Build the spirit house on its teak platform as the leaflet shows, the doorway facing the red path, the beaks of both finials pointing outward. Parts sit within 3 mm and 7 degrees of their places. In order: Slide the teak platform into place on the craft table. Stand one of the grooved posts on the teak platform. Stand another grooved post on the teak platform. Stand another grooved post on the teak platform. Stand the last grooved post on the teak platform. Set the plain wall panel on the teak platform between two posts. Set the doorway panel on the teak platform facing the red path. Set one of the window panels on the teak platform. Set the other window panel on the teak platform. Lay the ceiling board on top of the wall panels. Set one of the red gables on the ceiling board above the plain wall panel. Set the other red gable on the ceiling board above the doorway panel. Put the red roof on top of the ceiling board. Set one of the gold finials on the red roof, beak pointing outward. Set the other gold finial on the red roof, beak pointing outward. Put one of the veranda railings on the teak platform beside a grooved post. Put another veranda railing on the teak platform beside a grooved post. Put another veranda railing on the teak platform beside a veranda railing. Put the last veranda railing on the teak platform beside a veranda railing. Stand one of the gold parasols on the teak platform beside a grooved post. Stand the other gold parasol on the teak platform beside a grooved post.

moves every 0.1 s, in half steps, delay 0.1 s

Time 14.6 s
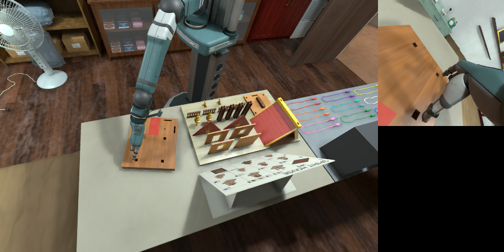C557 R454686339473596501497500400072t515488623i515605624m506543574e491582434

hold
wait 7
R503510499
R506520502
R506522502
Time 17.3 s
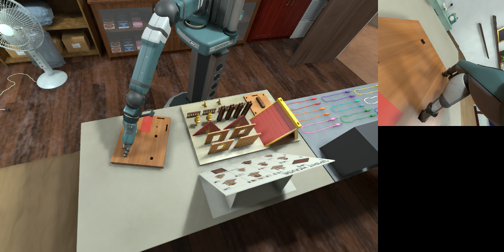C557 R442692344468595502497500400072t518487623i515604624m506543574e485587435

R476510508499498504500
R478508507499498504500t492502500i500504499
R479508506
R488508504498500503500
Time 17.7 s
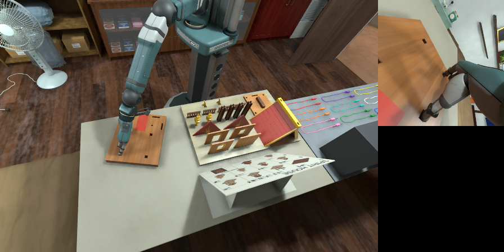C557 R436692346466594502496501400072t516488623i514606624m506543574e483587436

R498506499t493501499i501503499
R504492498499498502500
R505478496
R505468496t498499500
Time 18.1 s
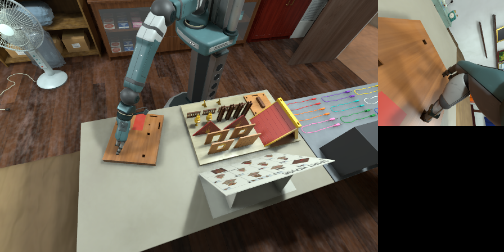C557 R435690346465594502497500400072t509489622i515608623m506543574e482586437

R504470498t502499501i500498501
R503482499t504499501
Rt505500501
Rt504500500
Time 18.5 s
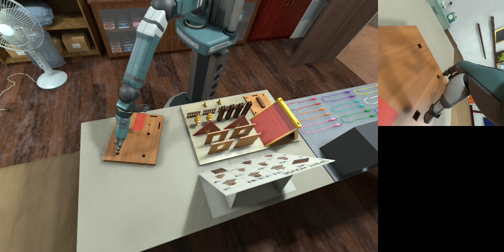C557 R436686346465594501497500400072t513488623i515606624m506543574e483582437

hold
R503500499498502499500t501506502i500495502
R513494499488508497500t500507502
R523486501476514493500t500507501
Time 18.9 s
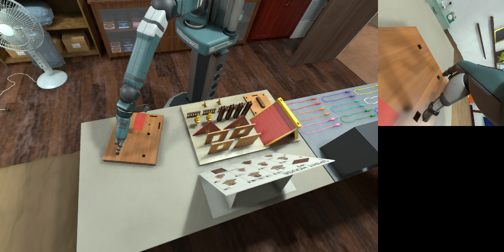C557 R438685345467594496493494400064t515494625i515602625m506543574e484581437

R528484502471518490500t500504500i500494501
R529484500471518490500t500503499
R529484500469516489500t500504500i500495500
R529486503470514487500t500505500i500497500
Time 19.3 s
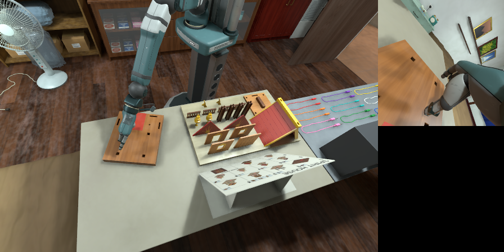C557 R443682345472594481481475405057t515498624i515596626m506543574e486575438

R528486502470514487500t500506500i500497499
R529486500470512487500t500505500i500496500
R529486500471510486500t500505500i500496500
R523488501473510487500t500505500i500495500
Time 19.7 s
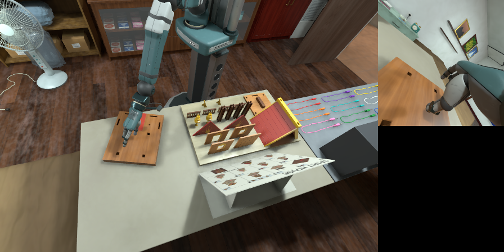C557 R450678344479590462469457415048t515504624i515591626m506543574e488572438

R513492502484506492500t500505500
Rt500505500i500496500
Rt500504500i500495500
Rt500504500i500495500
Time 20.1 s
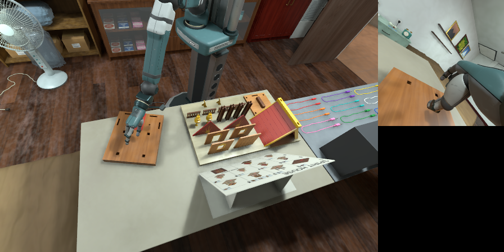C557 R452677344481588456465452420040t515510624i516586625m506543574e488572438

Rt500504500i500495500
Rt500504500i500495500
Ri500495500 B500500499
Rt500503500i500495500 B498500492
Rt500503500i499495500 B495500478
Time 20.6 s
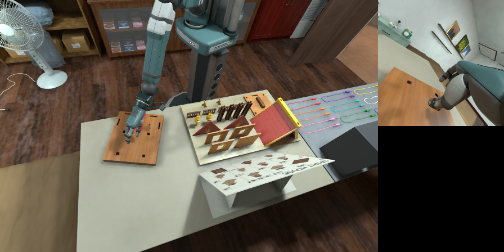C557 R451677344481588456465452419032t515514624i516579625m506543574e488572439

R499500502t500504500i499495500 B492500462
Rt500504500i500495500 B490500449
R499500502t500504500i500495500 B488501440
Rt500504500i500494500 B486501435
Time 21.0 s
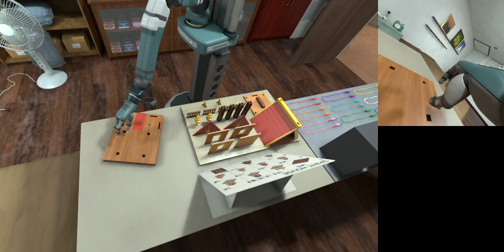C557 R428678362474588460452452426024t515519624i515572626m506543574e480572449

R499498502t500504500i500495500 B486501434
Rt500504500i500494500 B487501439
Rt500504500i500494500 B489501446
Rt500504500i500494500 B492500458
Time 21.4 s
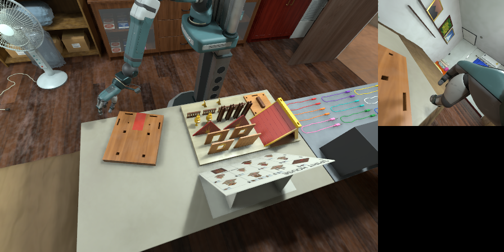C557 R407677385468588465440452435017t515523624i515567626m506543574e472572463

R501500498t500505500i500494500 B495500473
Rt500505500i501494500 B498500488
R501502498t500505500i501494500
Rt500505500
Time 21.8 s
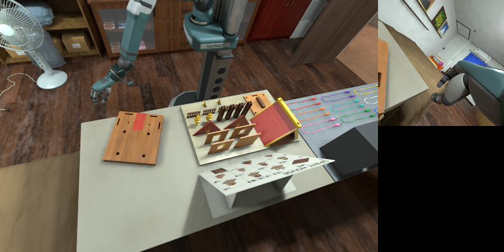C557 R401677394466588467436452439008t515528624i516560626m506543574e471572466

Rt500505500
R500498500t500505500
Rt500505500
Rt500502499i500497499
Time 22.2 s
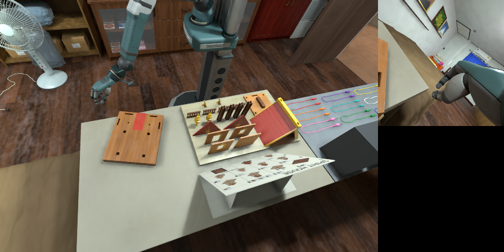C557 R401677394466588467436452439000t516535625i516556626m506543574e471572466

Rt500506498i501493498m500500498
Rt500502500i500501500m500501500
hold
R503502499500500500500i499504501m500500501
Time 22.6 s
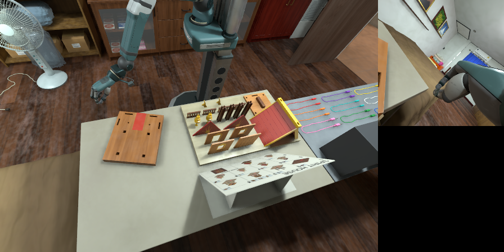C557 R400677394466588467436452439000t516538624i517554625m506544573e471572466

R516516494500498500500
R533532486500494500500
R545546482500492500500
R548554482500492500500
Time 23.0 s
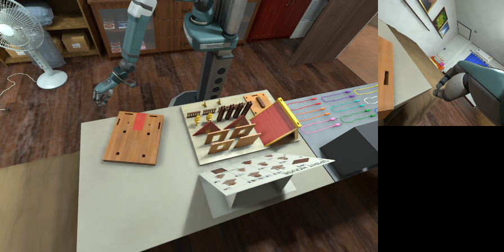C557 R405682392467588466438452438000t515538624i516556626m506544574e472576464

R532552488
R513548494
R510536499500498500500
R517520499
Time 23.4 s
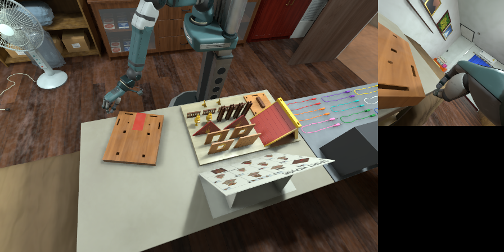C557 R412694390468588465440453435000t516538624i516556626m506544574e472584460

R526508505500498500500
R531502511500498500500
R533498515500498500500
R534498518500498500500
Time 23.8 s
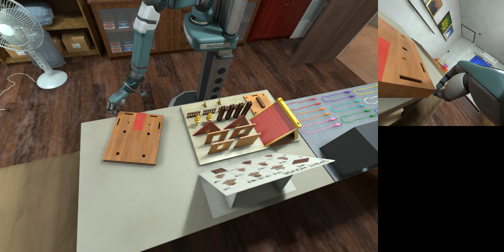C557 R418695392468588464441452434000t516538624i516556626m506544574e473582460

R534500518500498500500
R535502516500498500500
R536500514500498500500
R538500515500496500500
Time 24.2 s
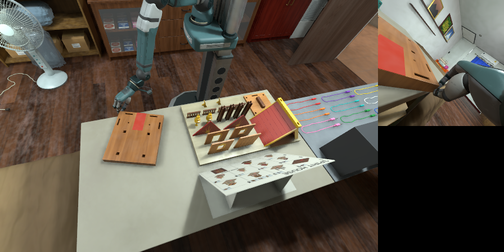C557 R424695395469588464443452434000t515538624i516559626m506544574e475580459

R539500514i501496499
R540500512500496500500
R540500512500496500500i501495499
R538500511500496500500
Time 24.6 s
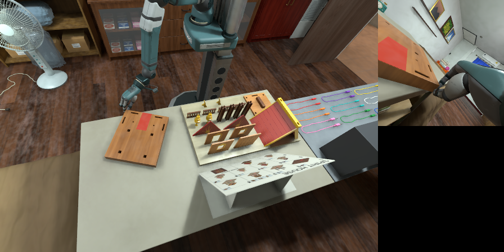C557 R433695399470588463445452432000t515537624i516559626m506544574e477577458

R539500509501496498500i501495498
R541500508501494498500i501495498
R542500506500494500500
R541500503500494500500
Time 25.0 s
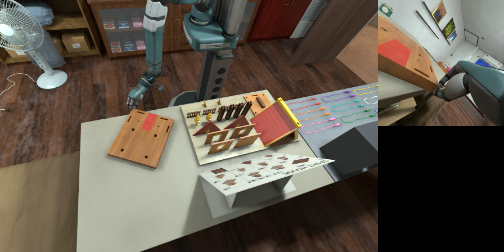C557 R442695401471588462447452430000t515537624i516556625m506544574e480576457

R539500499500494500500
R535500497500494500500
R523500498
R508500498
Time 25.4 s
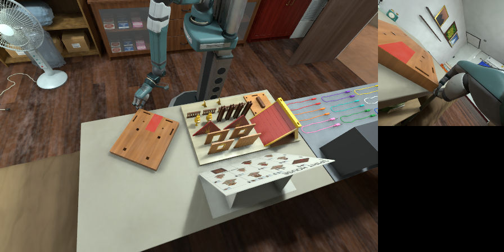C557 R448695401473588461449452428000t515537624i516555625m506544574e482575455

R497496501i500498500
R489494505500502500500i500499500
R486492507i500501501
R486494507500502500500i500502501
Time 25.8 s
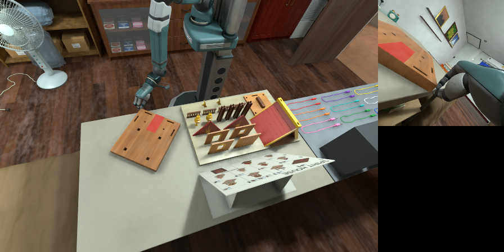C557 R447694401472588461449452429000t515537624i516554625m506544574e481574456

R491496503500502500500
Ri500501500
R499500502
hold
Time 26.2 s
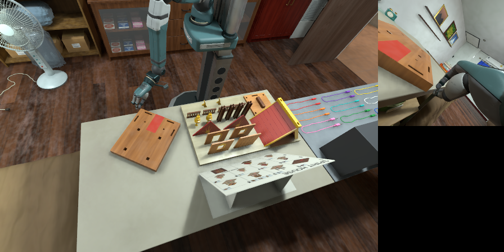C557 R446693402472588461448452429000t515537624i516556626m506544574e481574457

R500496500t500494500i499506500
R503478499t500484500i499516500
R513458499501498498500
R541452496503494495500i499511500
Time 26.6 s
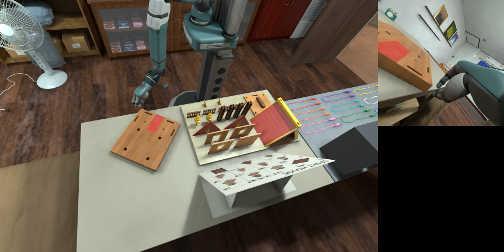C557 R446690402472588461448453429011t515528625i516565626m506544574e482569458

R572456493504488493500
R590464490506486492500
R599470489507484490500
R601472488509482489500
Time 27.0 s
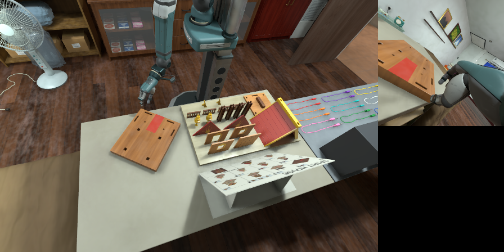C557 R465681400482591463453459422021t515522624i515572626m506544574e493558458

R601472488509482489500
R601472488508482491500
R603474487508482491500
R603472487508482491500
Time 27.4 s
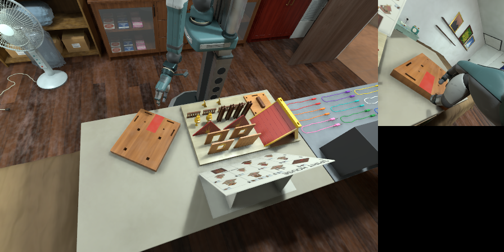C557 R487675398493594468462467414021t515522624i515572626m506544574e505549460

R603472487510482492500
R603472487510480492500
R604472488510480492500
R604472488510480492500
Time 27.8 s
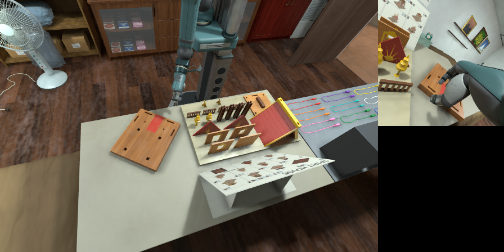C557 R506670396501596473472475407021t515522624i515572626m506544574e517541464

R604472488512480493500
R605472486512480493500
R604474488511482495500
R604472488511482495500
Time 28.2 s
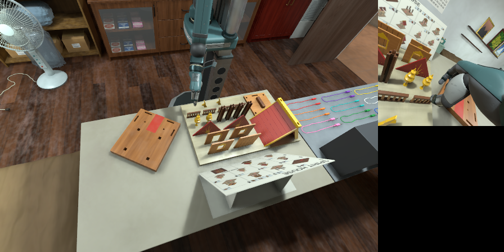C557 R529664394508598482485484403021t515522624i515572626m506544574e527536468

R607472487512482496500
R607472487512482496500
R604472488511482498500
R598474490511484498500
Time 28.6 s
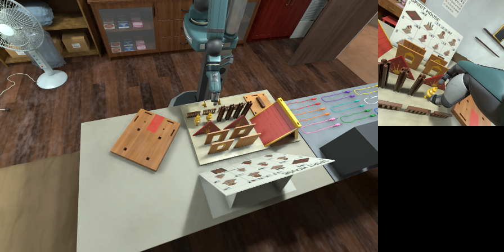C557 R551658391512599493498493400021t515522624i515572626m506544574e536534472

R589478492509486497500
R572482493508490498500
R551488495506492499500
R527494499
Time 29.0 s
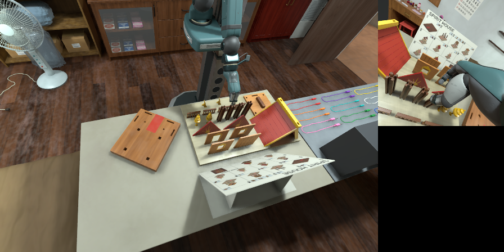C557 R569653389513599501508500400021t515522624i515572626m506544574e541534473

hold
hold
hold
hold
B500500501
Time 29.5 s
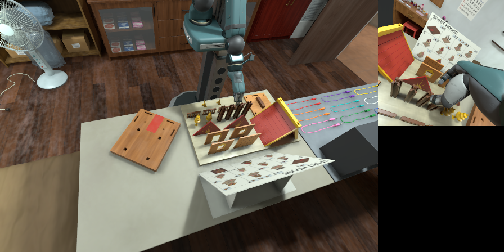C557 R570653389514599501508500400021t515522624i515572626m506544574e542535473

B501500511
B502500529
R502500501 B503500545
R503500502 B503500552
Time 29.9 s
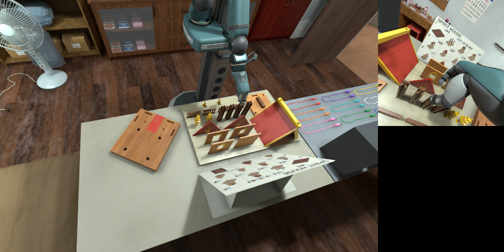C557 R582653392514599503518500402021t515522624i515572626m506544574e545535472

B503500548
B502500535
B501500516
R498500499
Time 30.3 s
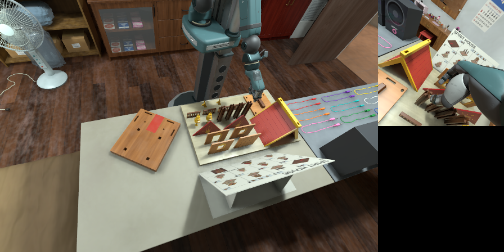C557 R593653396513599504527500404021t515522624i515572626m506544574e550534473

hold
hold
R500498500
hold
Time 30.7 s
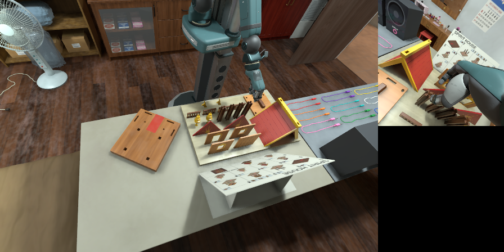C557 R593653396513599504526500404021t515522624i515572626m506544574e550535473

hold
hold
R503520502500498500500
R505540503
R503548502500498500500
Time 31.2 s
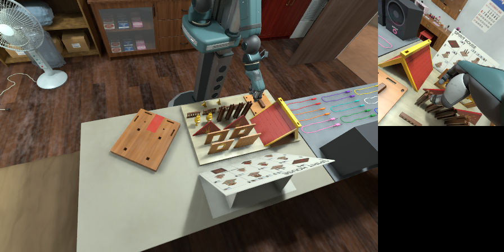C557 R593657396513599504527500404021t515522624i515572626m506544574e551537470

R502544501
R500536500
R500530500
R500518500
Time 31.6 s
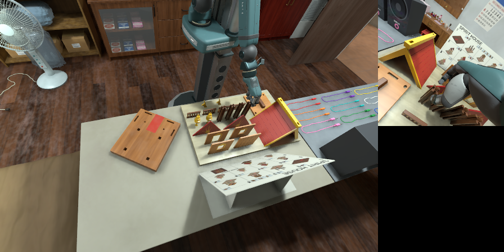C557 R593665396513599504527500404021t515522624i515572626m506544574e553541466

R500508500
hold
hold
hold
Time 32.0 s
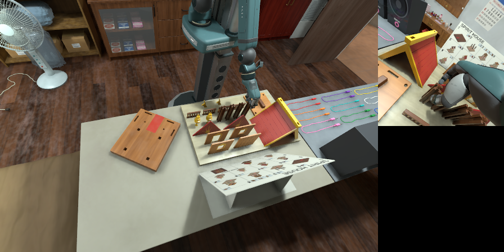C557 R593667396513599504527500404021t515522624i515572626m506544574e554542465

hold
Rt500506500i500494500
hold
Rt500506500i500494500
R499500502t500505500i500494500
Rt499504500i500494500
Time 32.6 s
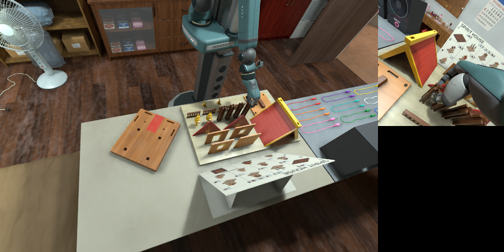C557 R593667396513599504527500404011t516528624i515566626m506543574e554542465

Rt500504500i501494500
Rt500504500i501494500
Rt500503499i500496499
Rt501507498i501492497m500500498
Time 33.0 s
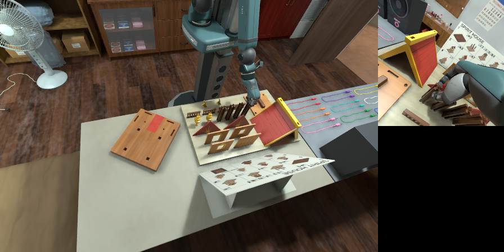C557 R593667396513599504527500404007t515530625i515561626m506543574e554542465

Rt501512496i502488495m500500497
R500496500t501513496i502488496m500500497
R500480500t501514496i502488496m500500497
R500462500m500500497
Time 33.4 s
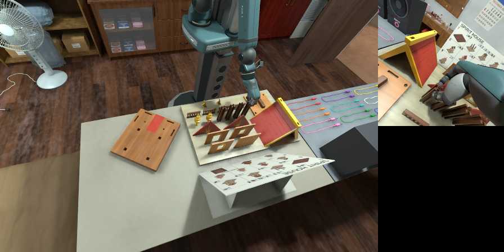C557 R593665396513599504527500404005t515532624i516560625m506544571e553541466

R499442502i502487496m500500497
R500424500m500500497
R500406500m500500497
R498394499t502514495m500500497
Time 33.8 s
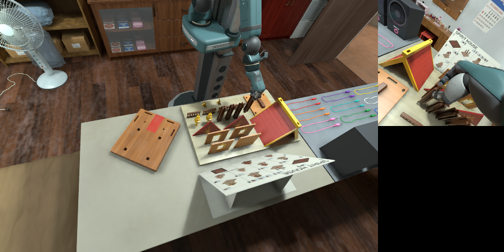C557 R593646396513599503527500404005t515532624i516560625m506544567e549533475

R494396484500502500500m500500497
R487406462500506500500t502514496m500500497
R475438433502510501500
R467472409502512501500
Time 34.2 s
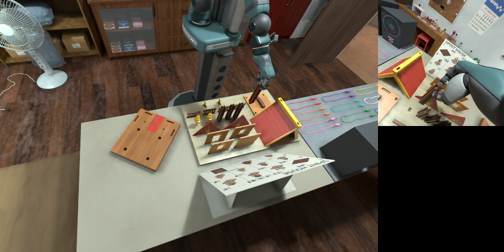C557 R589629385513599503522500402005t515532624i516560626m507544564e544528481

R463494396500514500500i502486495m500501499
R459502396498514499500
R459502396498512499500
R459502396498512499500
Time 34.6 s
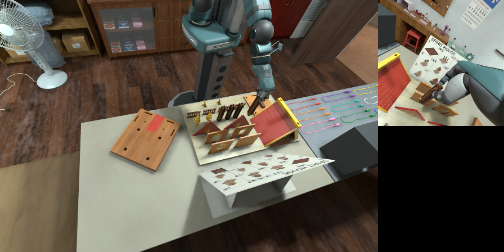C557 R582629362513599502512501401005t515532624i516560625m507545563e544537467

R457504395498512499500
R457504395497510501500
R459506396499510502500
R461514400498510499500
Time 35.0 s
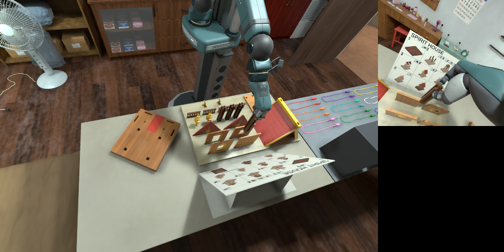C557 R573630340513599502504501400005t515532624i516560625m507545563e543551452

R467540413498508499500
R472568433497506501500
R485588461
R494592487
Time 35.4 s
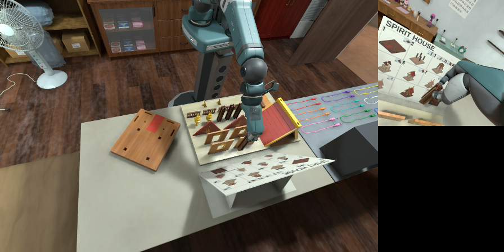C557 R568643328513599501501501400005t515532624i516560625m507545563e542570441

R498574499
R499552502
R499526502
hold
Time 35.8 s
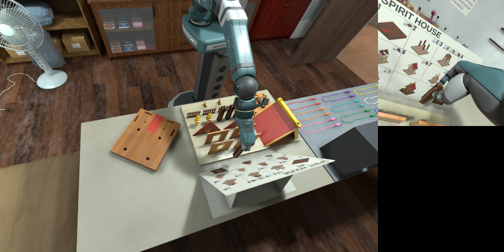C557 R568655328513599500501500400005t515532624i516560625m507545563e542575439

hold
R500500500
hold
B502500496
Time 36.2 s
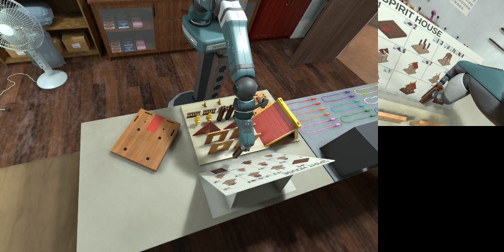C557 R568655327513599500501500400005t515532624i516560625m507545563e542575439

B507500483
B514500465
R493498500 B520499450
R493498500 B524499440
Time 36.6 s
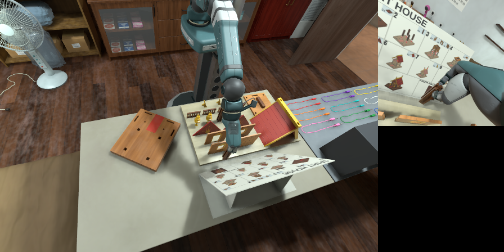C557 R538655323513599498489500401005t515532624i516560625m507545563e529575437

B526498437
R502500501 B525499439
B522499447
B517499459
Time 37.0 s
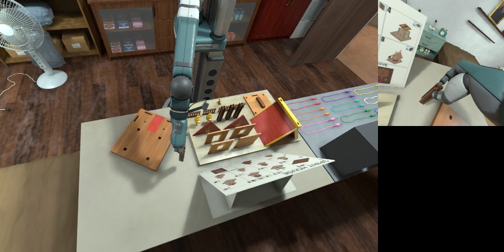C557 R493655323513599496472500404005t515532624i516560625m507545563e503575437

B510500475
R504498501
R507498500
hold
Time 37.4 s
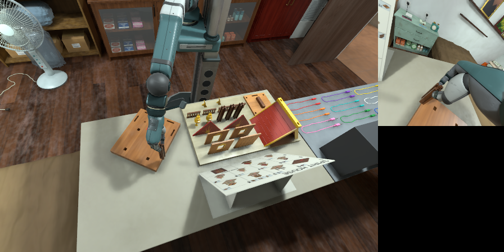C557 R487655324513599496469500405005t515532624i516560625m507545563e497575438

hold
hold
hold
R482502502500502500500
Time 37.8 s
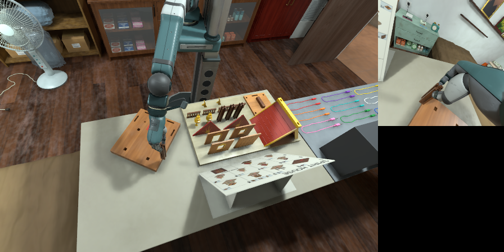C557 R487655324513599496469500405005t515532624i516560625m507545563e497575438

R458504506499506502500
R440506511499508502500
R433508511499508502500
R434508509499508502500
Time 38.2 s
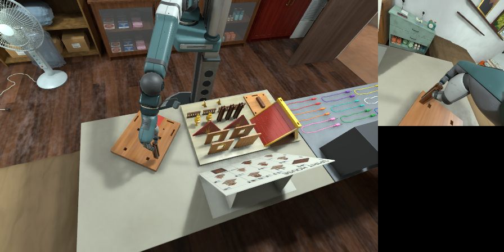C557 R474656326511599494464499407005t515532624i516560625m507545563e493576439

R442510507499508502500
R465514506
R483518503
R494514501
